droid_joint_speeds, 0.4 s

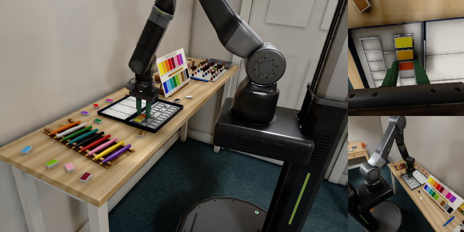R joints -7 53 104 0 23 -75, 475 -11 24, 0 0 -100, 99 -15 0, 31. Torso joints 480. Base. Camera 98 857 497, 24 -86 -45, -95 -31 7

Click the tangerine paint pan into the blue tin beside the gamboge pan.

[0.00, -0.09, 0.02, 0.00, 0.07, 0.00, 0.99, 0.001, 0.000, 0.000, 0.000]
